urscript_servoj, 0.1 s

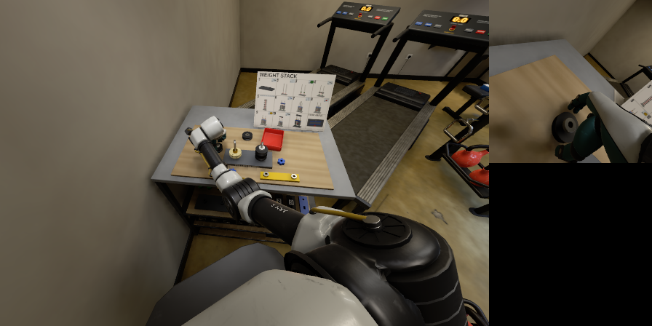R joints 45 -7 53 -24 -65 31, 671 -204 918, 0 0 -100, 91 -41 0, 72, tips 15 3 125, 24 90 126, 6 90 126, -10 40 65, -21 39 58. Torso joints 408. Base. Head -28 49. Camera 65 -39 1506, 57 -31 -77, -47 -88 0
servoj([0.7784, -0.1253, 0.9268, -0.4188, -1.1319, 0.5486])
rq_move(65)
set_thumb([0.015, 0.003, 0.125])
set_index([0.024, 0.090, 0.126])
set_middle([0.006, 0.090, 0.126])
set_ring([-0.010, 0.040, 0.065])
set_little([-0.021, 0.039, 0.058])
set_torso([0.408])
set_base([0.000, 0.000, 0.0000])
set_head([-0.4942, 0.8609])

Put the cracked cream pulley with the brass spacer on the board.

servoj([0.7797, -0.1268, 1.0626, -0.3986, -1.2567, 0.4911])
rq_move(66)
set_thumb([0.015, 0.004, 0.125])
set_little([-0.021, 0.039, 0.059])
